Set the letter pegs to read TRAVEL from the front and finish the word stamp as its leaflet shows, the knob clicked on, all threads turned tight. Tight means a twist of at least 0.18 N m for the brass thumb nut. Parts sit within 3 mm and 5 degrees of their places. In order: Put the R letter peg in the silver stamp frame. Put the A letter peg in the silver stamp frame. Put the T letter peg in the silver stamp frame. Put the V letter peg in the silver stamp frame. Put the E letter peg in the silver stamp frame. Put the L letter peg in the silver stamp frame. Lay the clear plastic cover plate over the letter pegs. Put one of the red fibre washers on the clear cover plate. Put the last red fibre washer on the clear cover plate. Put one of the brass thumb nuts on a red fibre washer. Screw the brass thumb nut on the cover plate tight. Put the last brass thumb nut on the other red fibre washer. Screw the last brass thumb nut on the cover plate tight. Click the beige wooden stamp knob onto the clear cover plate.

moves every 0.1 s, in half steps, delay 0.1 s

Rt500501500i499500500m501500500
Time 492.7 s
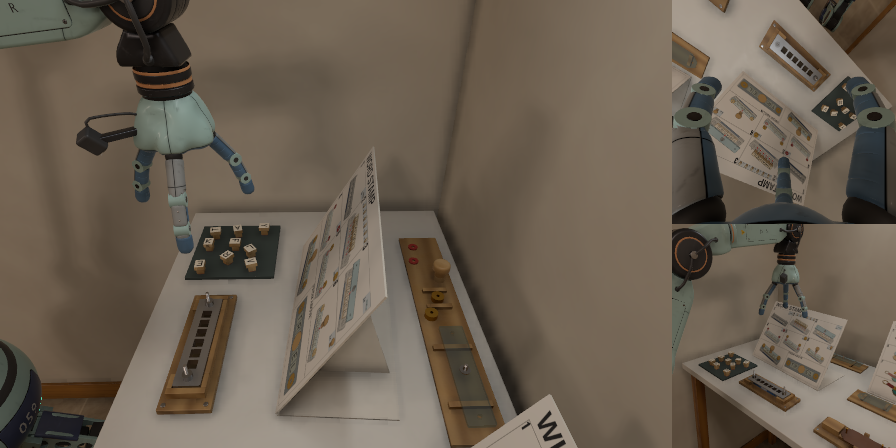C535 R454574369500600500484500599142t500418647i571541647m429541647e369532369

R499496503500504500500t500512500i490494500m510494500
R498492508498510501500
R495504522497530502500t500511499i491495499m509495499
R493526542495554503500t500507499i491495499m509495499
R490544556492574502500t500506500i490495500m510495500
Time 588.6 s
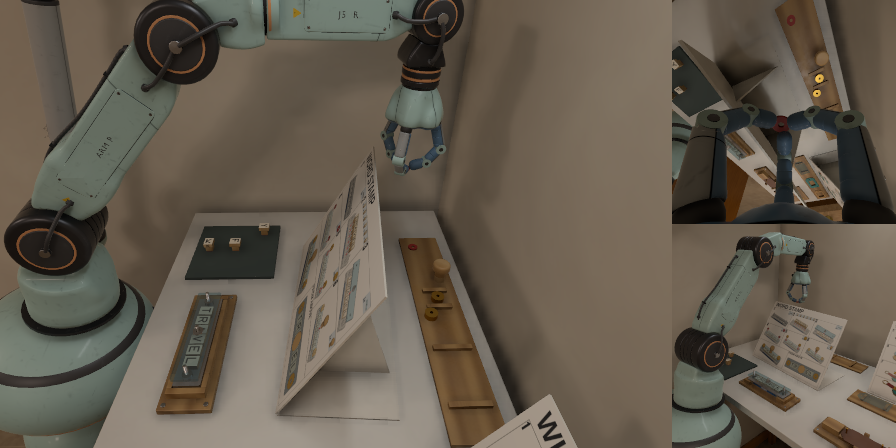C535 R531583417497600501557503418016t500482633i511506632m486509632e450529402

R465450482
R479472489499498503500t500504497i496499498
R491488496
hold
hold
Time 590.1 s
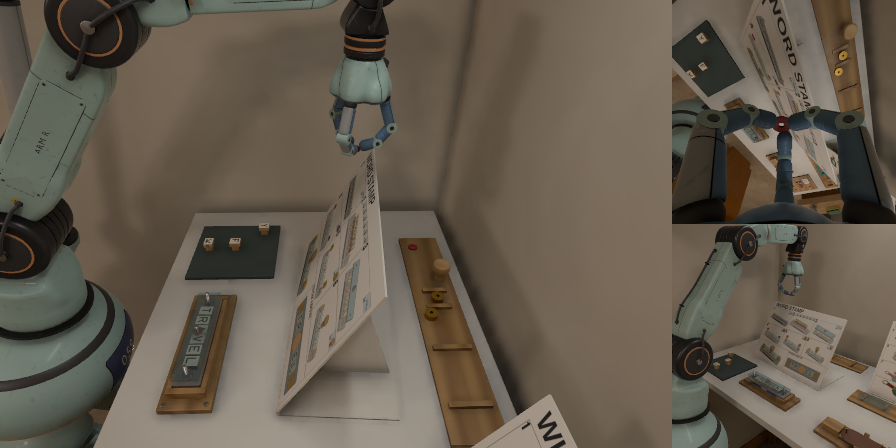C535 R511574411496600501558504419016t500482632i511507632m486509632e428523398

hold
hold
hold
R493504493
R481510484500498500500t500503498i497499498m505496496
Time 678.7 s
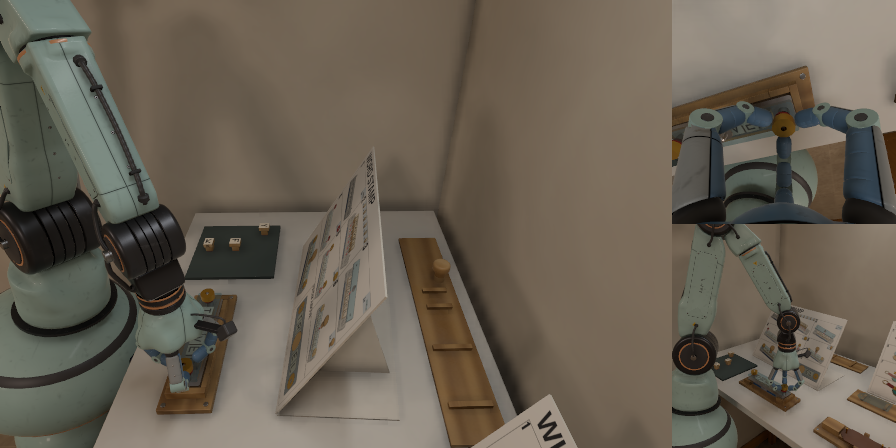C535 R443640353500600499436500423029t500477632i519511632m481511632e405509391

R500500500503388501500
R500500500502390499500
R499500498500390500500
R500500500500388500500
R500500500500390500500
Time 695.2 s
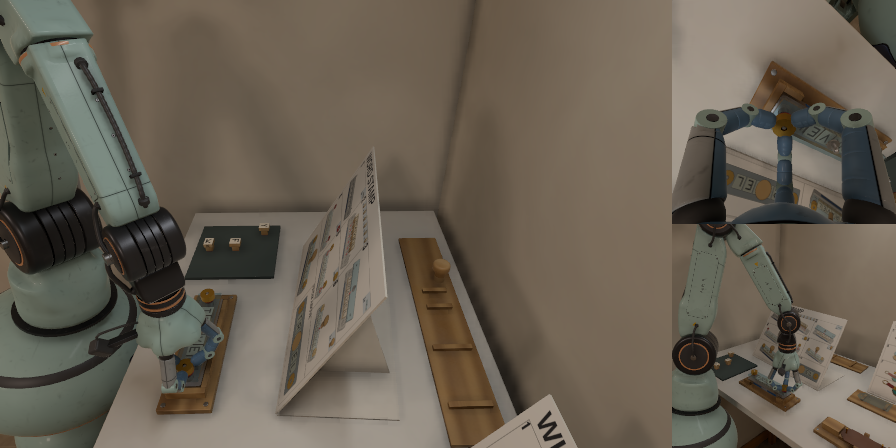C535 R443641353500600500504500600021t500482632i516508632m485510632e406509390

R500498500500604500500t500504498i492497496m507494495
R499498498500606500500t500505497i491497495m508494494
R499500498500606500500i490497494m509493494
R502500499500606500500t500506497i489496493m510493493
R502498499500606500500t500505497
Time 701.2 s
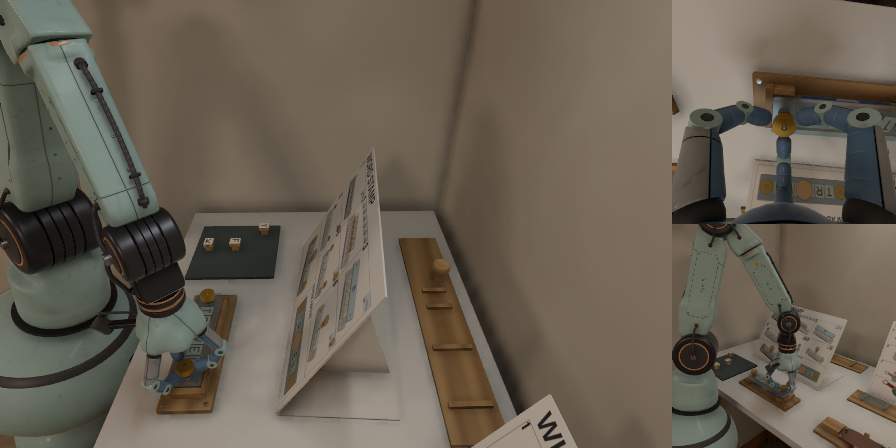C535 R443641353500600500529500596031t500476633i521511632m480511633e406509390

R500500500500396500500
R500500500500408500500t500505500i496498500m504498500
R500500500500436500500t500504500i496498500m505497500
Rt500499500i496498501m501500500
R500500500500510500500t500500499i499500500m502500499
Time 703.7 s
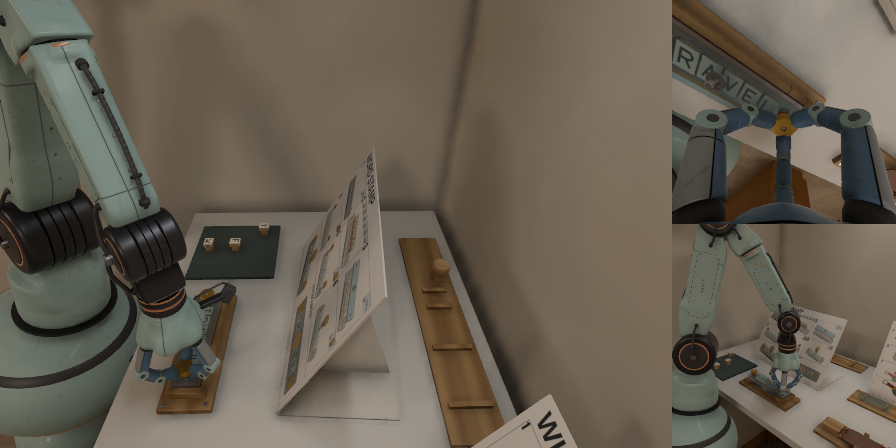C535 R443641353500600500504500400020t500482632i516508632m484508633e406509390

R500498500498606501500
R500498500498604501500
R500500500499606498500
R500500500499606498500
R500498500500606500500
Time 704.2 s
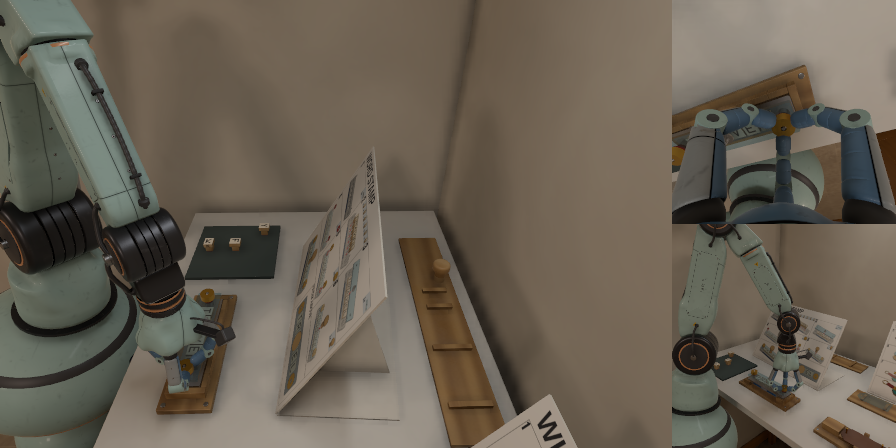C535 R443641353500600500418500442020t500482632i515508632m484508633e406509390

R500498500500606500500
R500498500500604500500
R500500500500606500500
R500500500498592501500t500503498i494499496m505496496
R500498500499566503500t500499500i499500500m501500500
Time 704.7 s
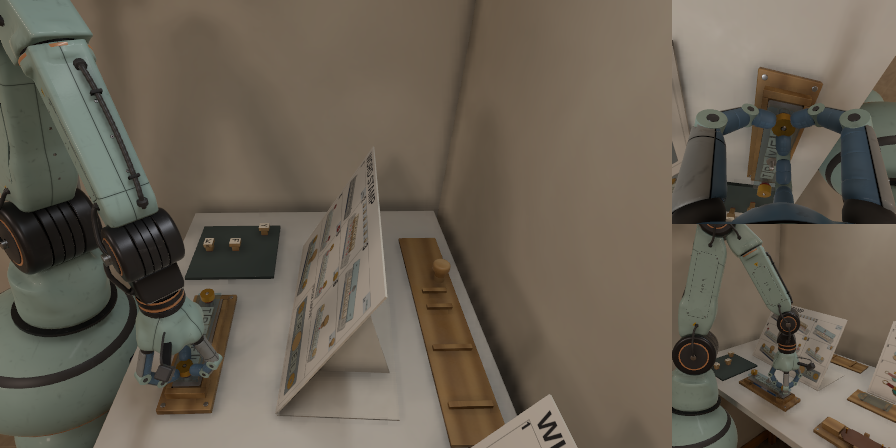C535 R443641353500600500406500535020t500482632i515508632m484508633e406509390

R500498500500536500500t500498500i502501500m498501500
R500500500500516500500t500496500i504502500m497502500
Rt500496500i504503500m496502500
Ri503502500m497501500
Ri502502500m498501500
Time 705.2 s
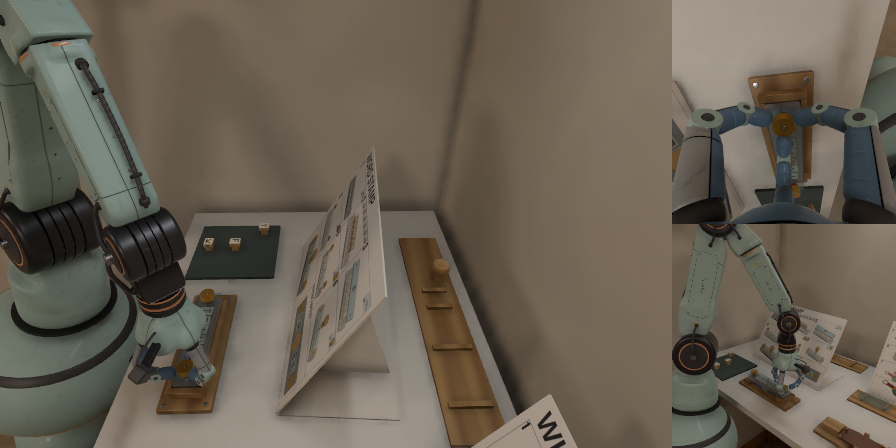C535 R443641353500600500418500557029t500477632i519510632m481511633e406509390

R500500500500496500500
R500500500500482500500
R500500500500464500500
R500502500500434500500i500501500
R500500500500408500500
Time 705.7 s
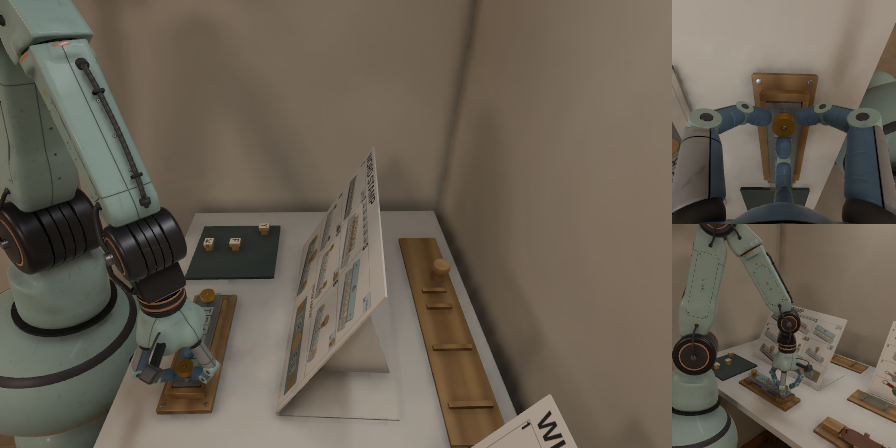C535 R443641353500600500408500540031t500476632i521511632m479511633e406509390

R500500500502396499500
R500500500502396499500
R500500500500394500500
R500500500500394500500
R500500500500394500500
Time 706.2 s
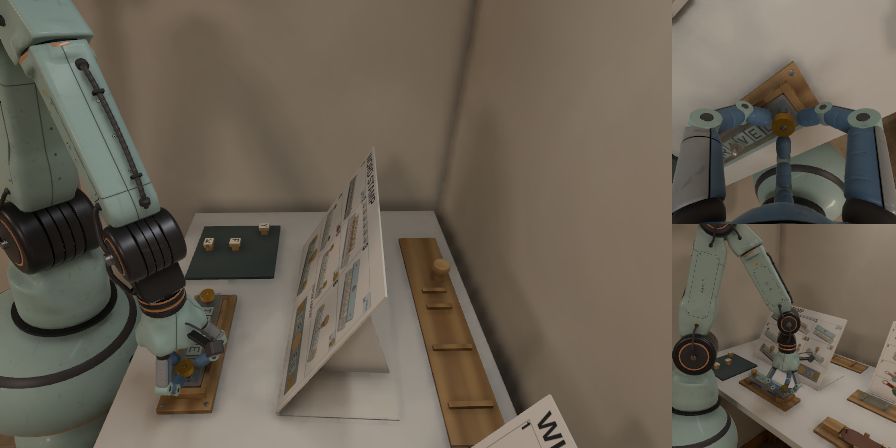C535 R443641353500600500416500446032t500476632i520512632m479511633e406509390

R500500500500396500500
R500500500500394500500
R500500500502396499500
R500500500502396499500
R499500498500396500500
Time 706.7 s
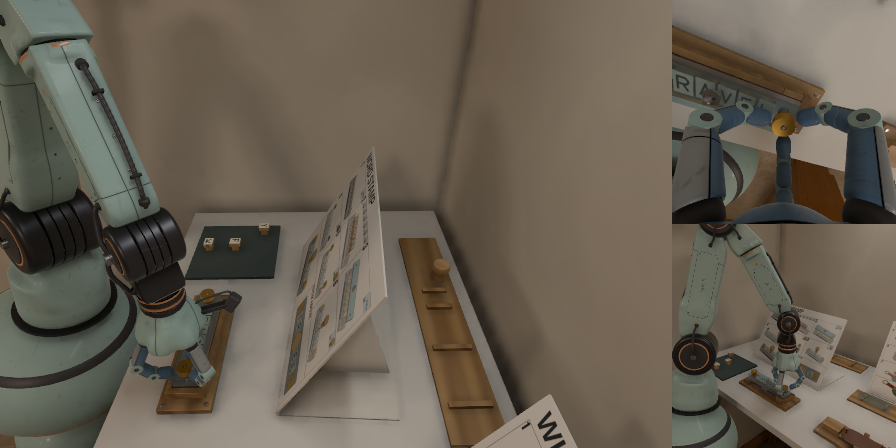C535 R443641353500600500498500400032t500476632i520512632m479511633e406509390

R500500500500394500500
R500500500500394500500
R500500500500394500500
R500500500500396500500
R500500500500394500500
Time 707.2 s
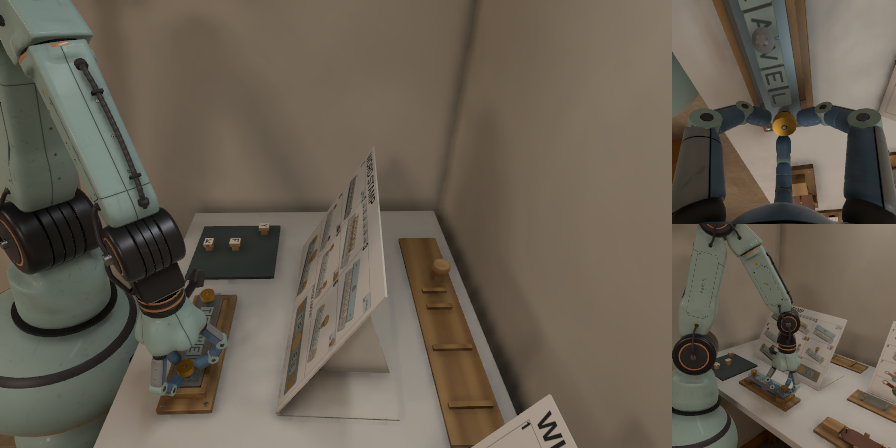C535 R443641353500600500583500444032t500476632i520512632m479511633e406509390

R500500500500394500500
R500500500500394500500
R500500500500396500500
R500500500500396500500
R500500500500394500500t500505500i496497500m505498499
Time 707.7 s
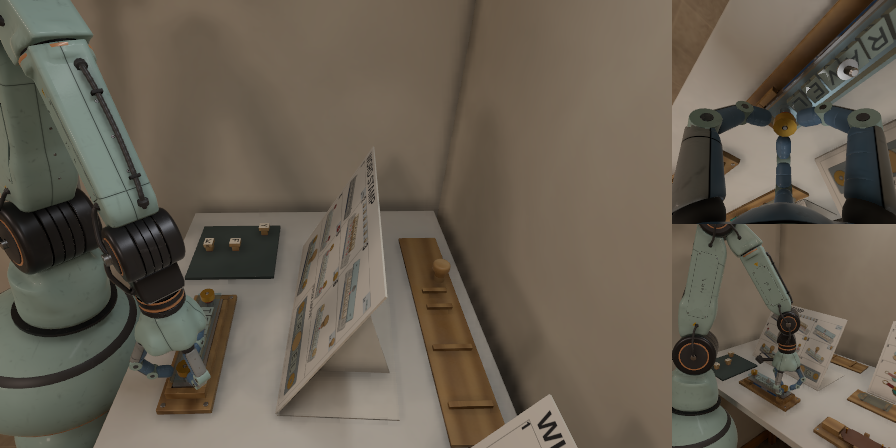C535 R443641353500600500593500538032t500476632i520512632m479511633e406509390

R500500500500392500500
R500500500500398500500
R500500500500422500500t500503500i496498500m504498500
R500500500500450500500t500501500i498499500m499500500
R500500500500476500500t500505496i492495494m509495494
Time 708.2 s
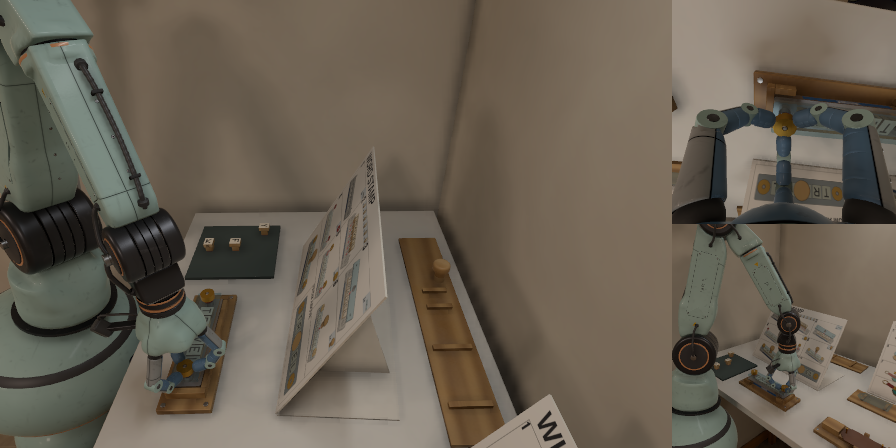C535 R443641353500600500532500595022t500481633i517510633m483509633e406509390

R500500500500492500500t500511492i484490487m518491487
Rt500512491i483489485m519491485
Rt500510493i485491488m517492488
hold
hold
Ri484491488
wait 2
R500498500500518500500
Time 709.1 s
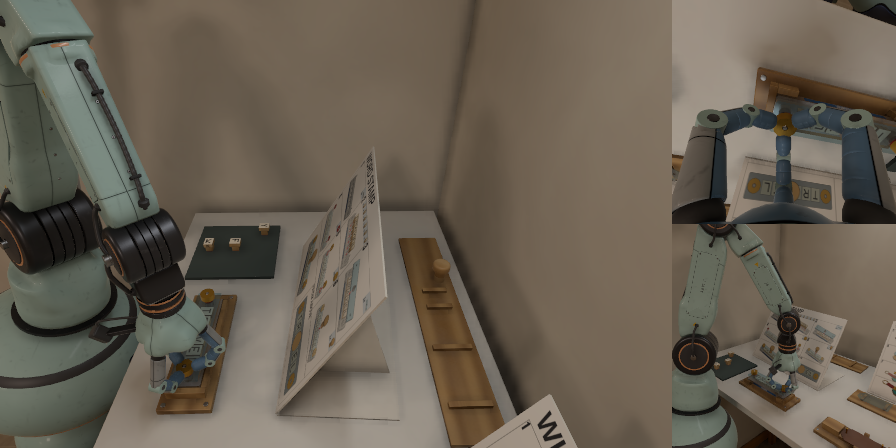C535 R443641353500600500525500597020t500483631i516509632m484508632e407509390

R500498500500538500500
R500498500500566500500
R500498500500590500500
R500498500500600500500i483490487m517492487
R500498500501602502500t500512492i481489485m519490485
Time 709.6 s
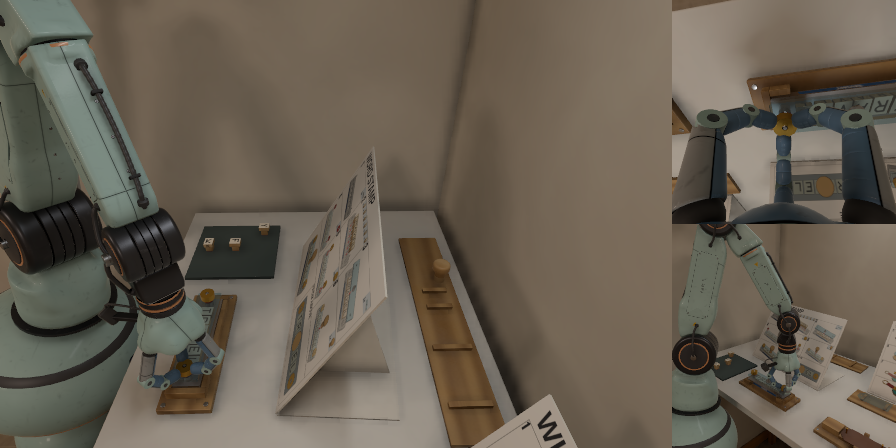C535 R443641353500600500566500575020t500483631i516509632m485508632e406509390

R500498500501604502500t500514490i479488482m521489482
R500500500500602500500t500515489i478488481m522489481
R500500500500602500500
R500498500500604500500
R500498500500604500500
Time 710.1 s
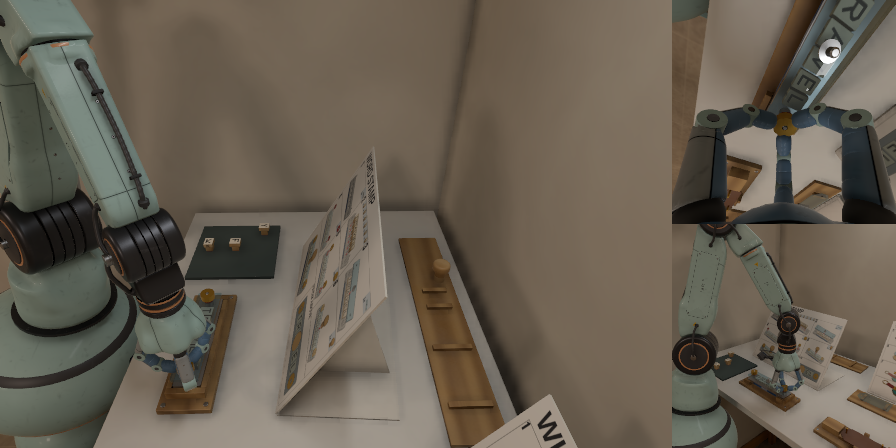C535 R443641353500600500599500489020t500483631i516509632m485509632e406509390

R500498500500602500500
R500498500500604500500
R502498499500602500500
R502498499500604500500
R501498497500602500500
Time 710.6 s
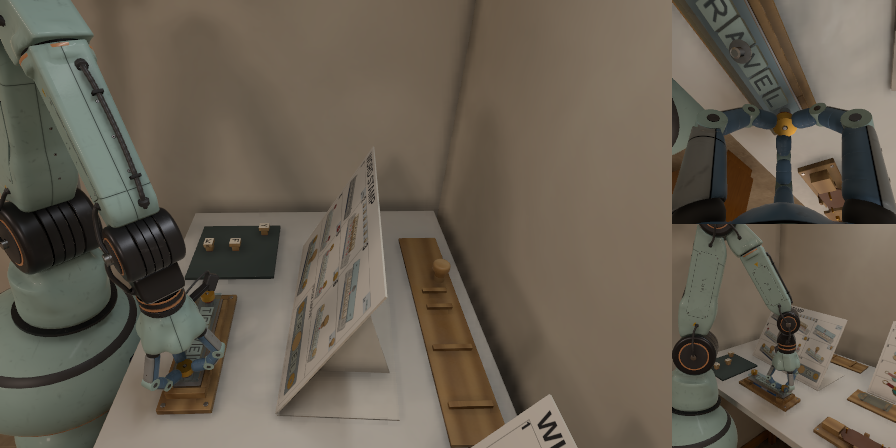C535 R443641354500600500548500412020t500482632i516509632m485508632e406509390

R501498497500588500500
R501498497500568500500
R501498497498560501500
R501498497498560501500
R501498497500560500500
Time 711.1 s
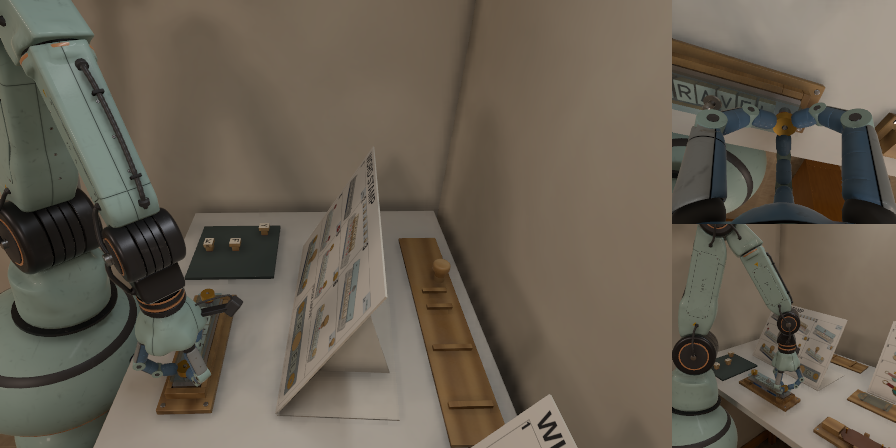C535 R443641354500600500474500403020t500482632i516508632m485508632e406509390

R501498497499562498500
R500498496500560500500
R500498496500560500500
R500498496500562500500
R500498496498558501500
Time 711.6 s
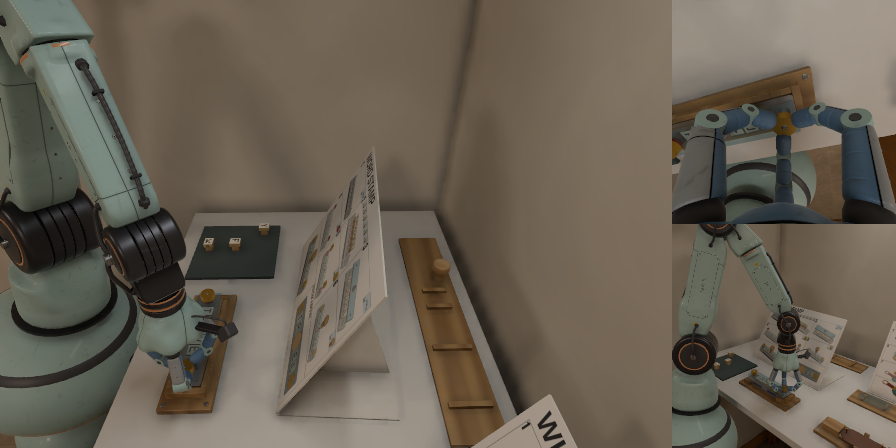C535 R443641354500600500426500432020t500482632i517508632m485508632e406509390

R500498496498544501500
R500498496500530500500
R499500498500488500500
Ri476491481
hold
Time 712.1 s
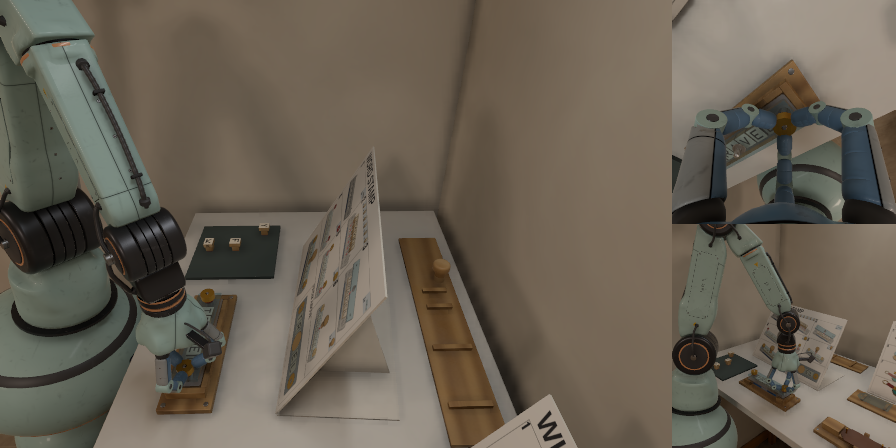C535 R443641354500600500411500455020t500482632i517508632m485509632e406509390

hold
hold
R500498500500516500500
R500498500500534500500
R499498498500540500500
R499500498500538500500
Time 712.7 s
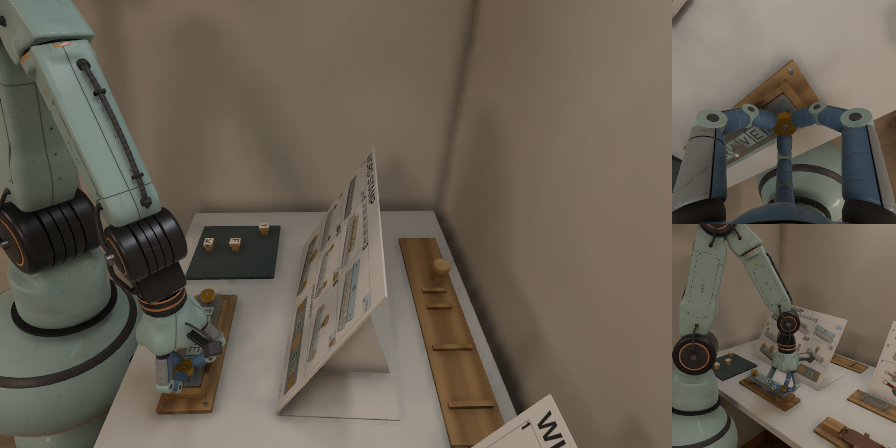C535 R443641354500600500407500462020t500482632i517507632m486509632e406509390

R500498500500524500500
Rt500515490i475493481m520485481
hold
hold
R500500500502508499500
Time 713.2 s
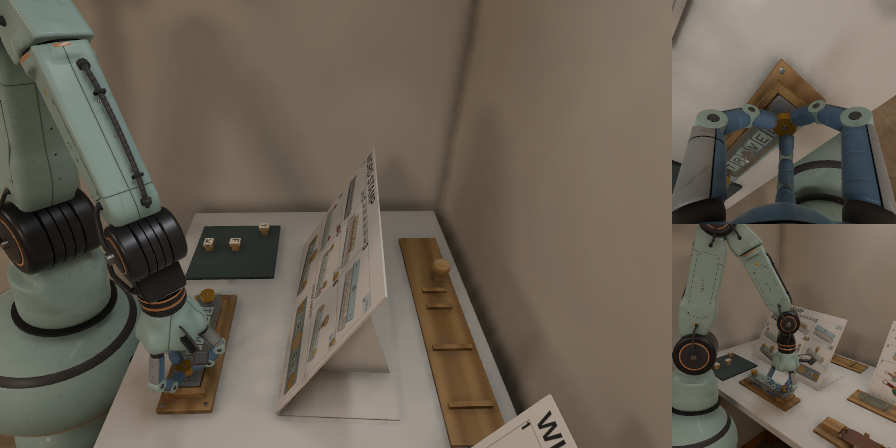C535 R443641354500600499402500479020t500483632i518506632m487511632e406509390

R500500500502514499500i474494481m519484480
R500500500500516500500
R500500500500516500500
R500500500500512500500
Ri473495481m518483480
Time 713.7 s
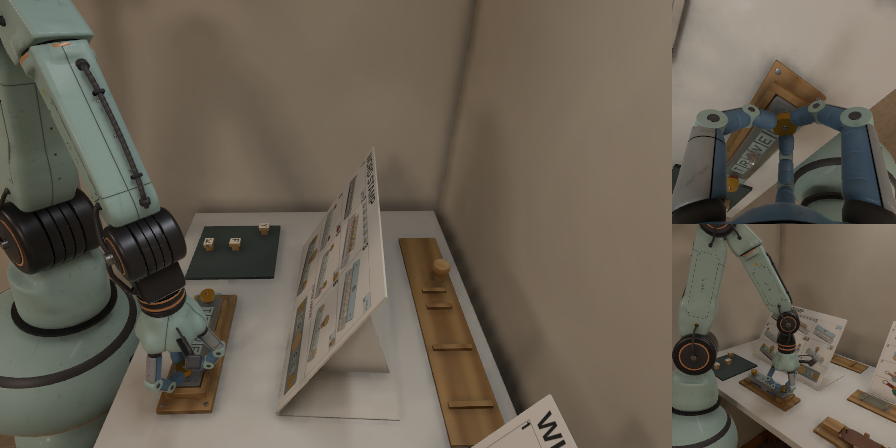C535 R443641354500600500400500490020t500483632i518506632m486511632e406509390

hold
hold
hold
Ri473496481m518482480
hold
hold
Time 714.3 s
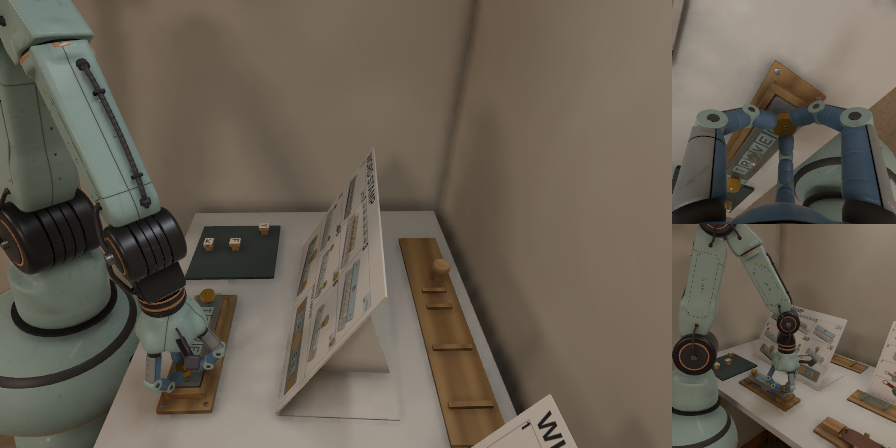C535 R443641354500600500400500491020t500483632i518506632m486511632e406509390

Rt500508495i485496491m511491491
Rt500501500i500499500m501500500
Rt500498500i502501500m499501500
Rt500496500i504502500m496502500
Rt500493500i505505500m493503500
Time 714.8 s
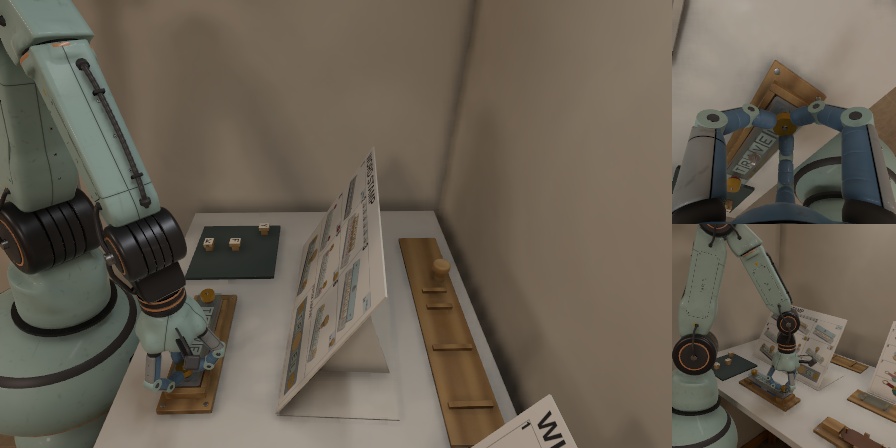C535 R443641354500600500400500491022t500482632i519506632m486512632e406509390

Rt500493500i504506500m492502500
Rt500496500i502504500m495501500
Ri500502500m498499500
R500494500
R500482500t500500501
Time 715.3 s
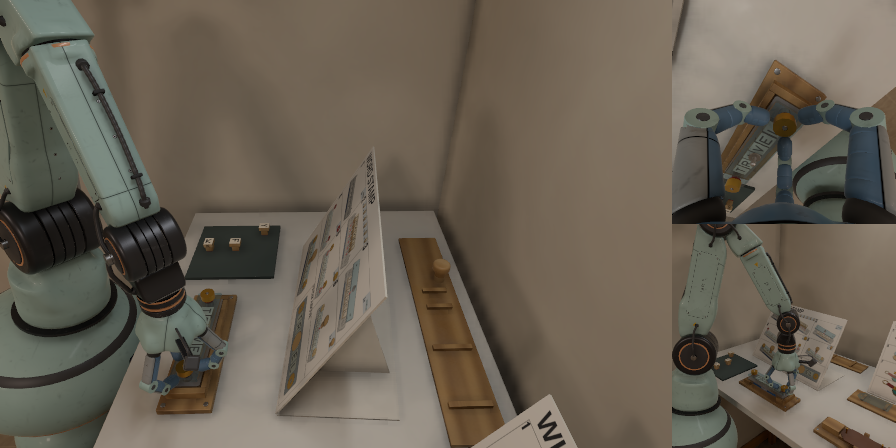C535 R443641354500600500400500492036t500474632i523512632m478514632e406509390

R512464504500492500500
R531448512501480502500
R551438518501468502500t500494500i505504500m494503500
R569438524502456503500
R581438528502448503500
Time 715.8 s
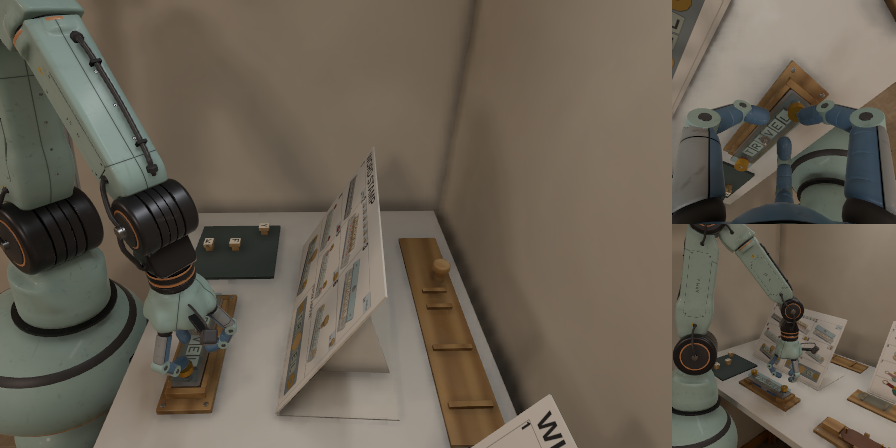C535 R449630356499600500402499478037t500473633i523513632m477513632e400508395

R584442530502446503500
R583440531502448503500
R579438533503450501500
R576438535503454501500
R574436537503456501500
